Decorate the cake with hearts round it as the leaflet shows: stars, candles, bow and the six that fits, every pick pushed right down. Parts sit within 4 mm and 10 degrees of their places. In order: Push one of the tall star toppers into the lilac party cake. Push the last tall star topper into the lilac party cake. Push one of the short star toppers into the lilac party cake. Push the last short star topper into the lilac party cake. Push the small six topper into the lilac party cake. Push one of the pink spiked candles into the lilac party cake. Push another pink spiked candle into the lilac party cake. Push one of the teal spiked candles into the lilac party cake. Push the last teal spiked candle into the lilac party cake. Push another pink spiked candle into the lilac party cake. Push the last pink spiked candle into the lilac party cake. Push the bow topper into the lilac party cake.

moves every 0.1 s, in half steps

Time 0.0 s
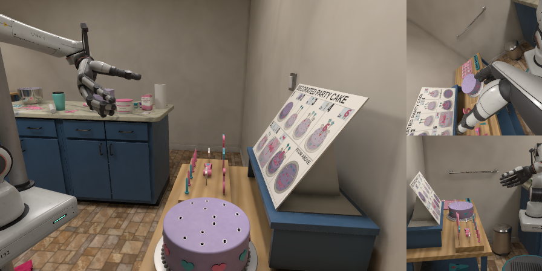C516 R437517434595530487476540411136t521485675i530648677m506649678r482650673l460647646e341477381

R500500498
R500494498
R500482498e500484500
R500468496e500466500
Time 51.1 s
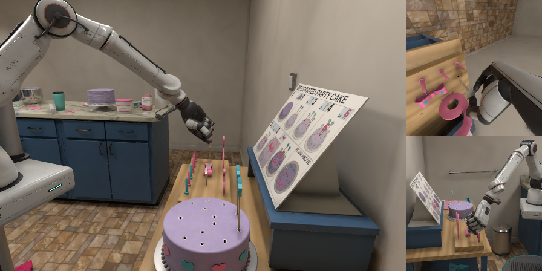C516 R510575487575556464503552586009t524544654i525586656m509562597r486558586l469557578e392468429

R494458412500498488500
R491464400500498490500
R493468396502500490500
R493474396502500492500
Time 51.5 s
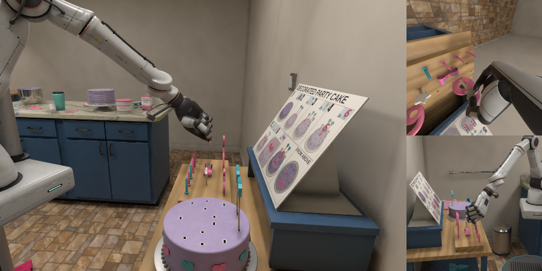C516 R509565465581549466506550586009t524544654i525586656m509562597r486558586l469557578e384458417

R495478396500500492500
R497478392500502494500
R497480392502502494500
R497482392502502496500
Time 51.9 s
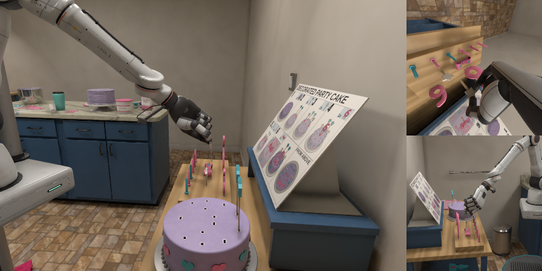C516 R508561443583545467508548587009t524544654i525586656m509562597r486558586l469557578e376453407

R499484390502504498500
R501484394502504500500
R501484392502504500500
R503486392502504502500
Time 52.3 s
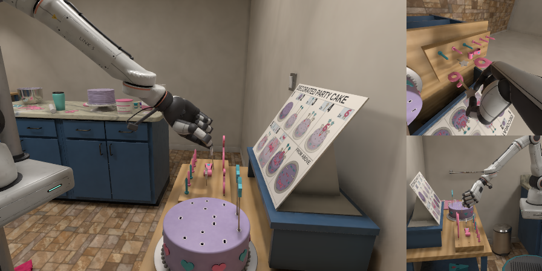C516 R508558419584544467510546588009t524544654i525586656m509562597r486558586l469557578e371451399

R505490390500504502500
R507490390500506502500
R507490394500506504500
R509492396498504506500
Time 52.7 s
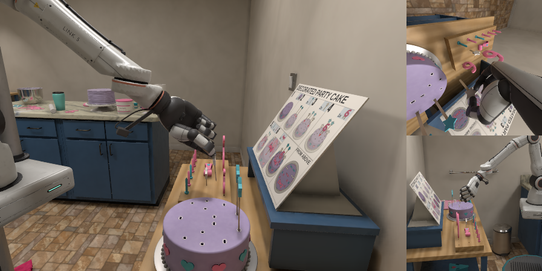C516 R509556396582546466511545588009t524544654i525586656m509562597r486558586l469557578e370451394

R511496392496504506500
R515498390496504508500
R515500396496502510500
R513502402494502510500
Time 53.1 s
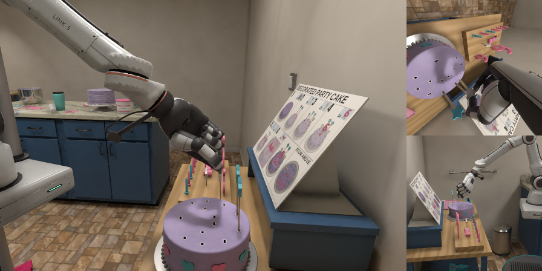C516 R512556372579551465509548587009t524544654i525586656m509562597r486558586l469557578e376453389

R514506406492502512500
R512510422494502512500
R511514444496502510500
R507516464496500506500
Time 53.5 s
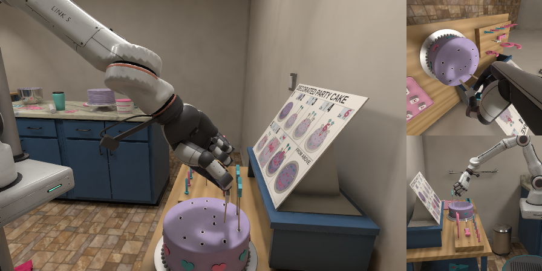C516 R515559354574556463504551586009t524544654i525586656m509562597r486558586l469557578e383456383

R503516478
R500512488
R498508494
hold
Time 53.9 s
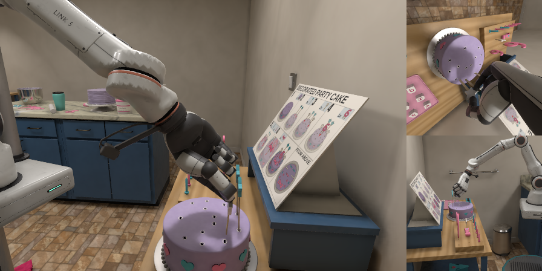C516 R515562351573557462503552585009t524544654i525586656m509562597r486558586l469557578e386458381

hold
hold
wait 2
R498500502
hold
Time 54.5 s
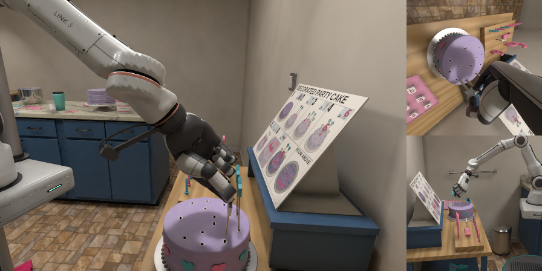C516 R515562351573556462504552585009t524544654i525586656m509562597r486558586l469557578e386458381

hold
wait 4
R494498498496500498500
R488500496492500496500
R484504498490500494500
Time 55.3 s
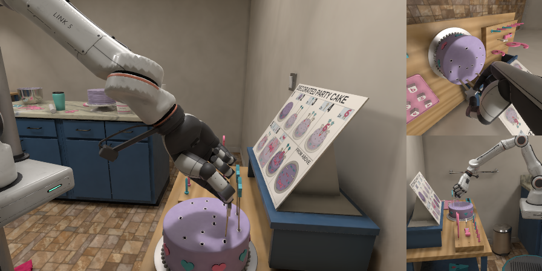C516 R515562351574555461504554584009t524544654i525586656m509562597r486558586l469557578e385457382

R486506498490500494500
R494506498
R500504500
R504502502
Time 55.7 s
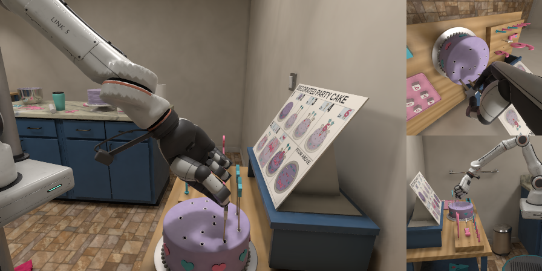C516 R513564350575551458506558581009t524544654i525586656m509562597r486558586l469557578e384457383

R502502502
R502502500
R500502500
R498504500
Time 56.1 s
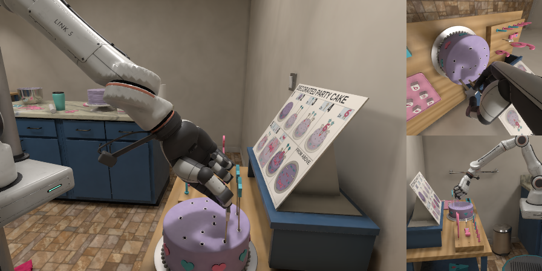C516 R514565350575551458506558581009t524544654i525586656m509562597r486558586l469557578e385457382

R496506500
R494504500
hold
hold
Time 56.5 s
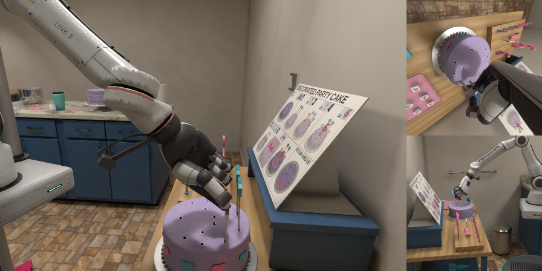C516 R514566351575551458506558581009t524544654i525586656m509562597r486558586l469557578e385457382

hold
hold
R498504500
R496510500500498498500
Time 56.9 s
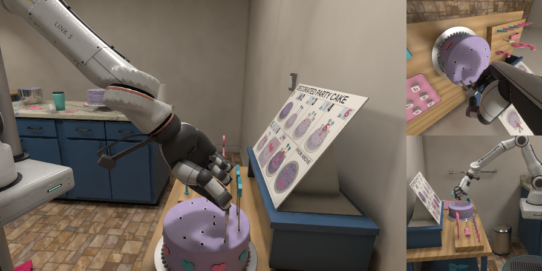C516 R514566351575551458506558581009t524544654i525586656m509562597r486558586l469557578e385457382

R496514500
R496514498
R498514500
R498512500
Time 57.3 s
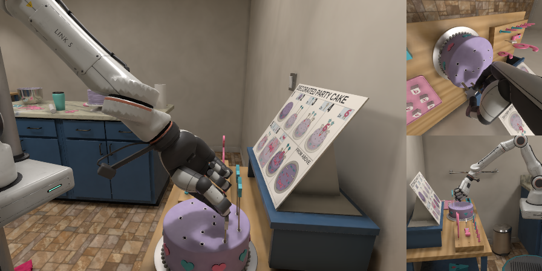C516 R514570350576550459506558581009t524544654i525586656m509562597r486558586l469557578e387458381

R498510500
R496506500t500501500
R496504500i500499500
Rt500499500i500501500
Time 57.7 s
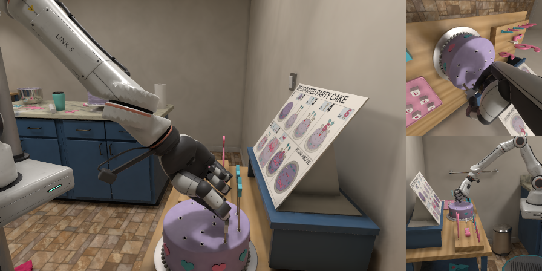C516 R514572351576550459506558581009t524543655i525586656m509562597r486558586l469557578e387459381

R498502500t500499500i500502500
Rt500498500i500502500
Rt500497500i499503500
Rt500494501i499507500m500500501r500500501l500500501
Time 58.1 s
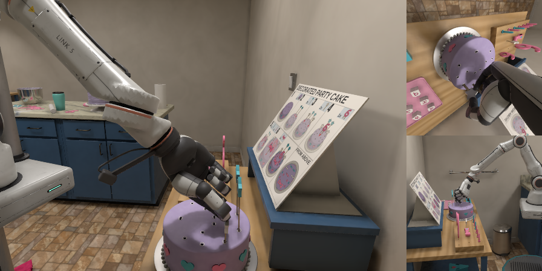C516 R514572351576550459505558581013t524541654i525589656m509562597r486558586l469557578e388459381

Rt500496500m500500505r500500503l500500502
Rt500499500m500500507l500500502
R496496500m500500506r500500503l501500502
R494494500r500500503l501500502
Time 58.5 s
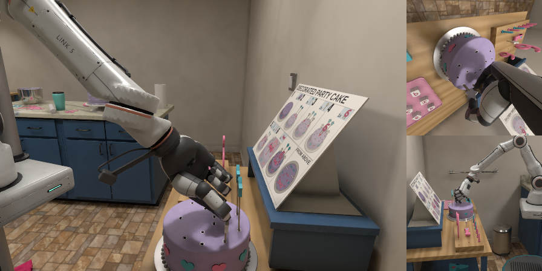C516 R514572351576550459505558581019t524538655i524595656m509562603r486558589l469557580e388459381

R494494500m500500502r500500503l501500502
R494492500r500500503l500500502
R488486500r500499502l500499502
R478476503
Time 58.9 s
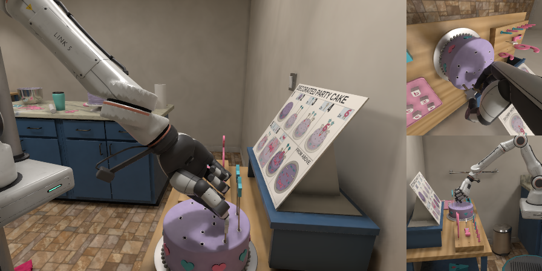C516 R513571351576550459505558581019t524538655i524595656m509562605r486557593l469556583e386458382

R474460511l501499501
R476454519
R485460520
R492472518
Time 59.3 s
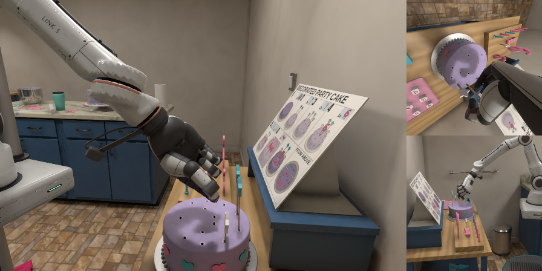C516 R508562354576550459506558581019t524538655i524595656m509562605r486557594l470556584e378454385

R498486510
hold
R498498498
hold
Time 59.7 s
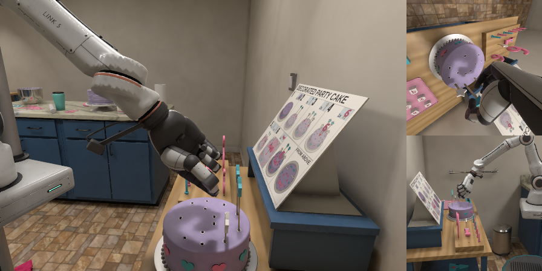C516 R508561355576550459505558581019t524538655i524595656m509562605r486557594l470556584e377454386

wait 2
Rt500499503i500502504m500500503
Rt500488514i500516516m499501520
Rt500470521i503536521m498523552
Rt499456516i504545513m499569565
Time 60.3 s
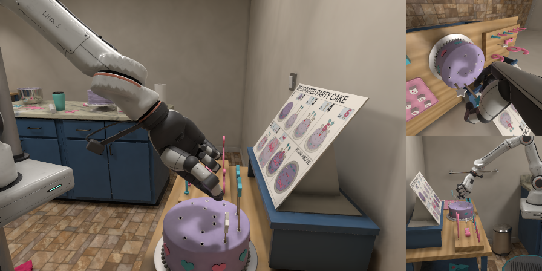C516 R508561355576550459505558581045t524523670i524616675m507565633r486557594l470556584e377454386

Rt500463506i508532503m501580545
Rt498480499i507514499m502550515
Rt498491498i505504499m501525500
Ri502501500
